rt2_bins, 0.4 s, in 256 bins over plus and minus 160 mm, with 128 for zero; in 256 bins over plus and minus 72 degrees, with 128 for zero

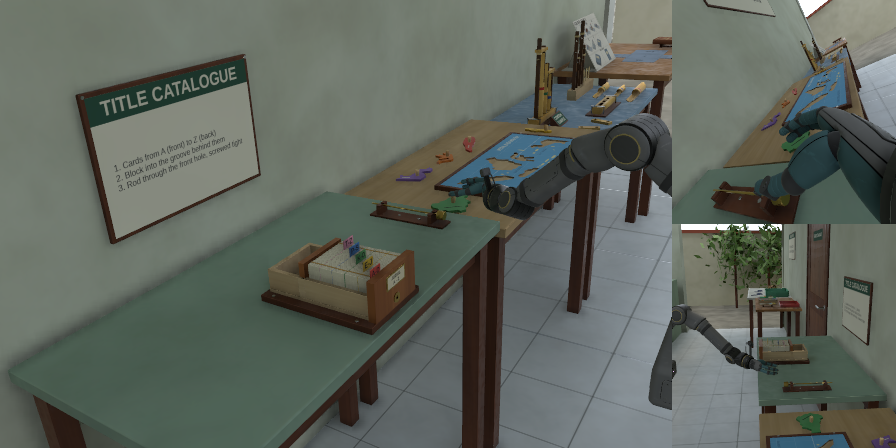R 703 -232 107, 97 0 -22, 0 -100 0, 61, tips 12 4 105, 20 78 106, 6 78 105. Base. Camera 71 1154 677, 55 -74 -39, -82 -57 -7

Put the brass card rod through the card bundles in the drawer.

0 128 128 102 128 128 128 125 128 133 128 128 122 128 128 122 128 128 128 128
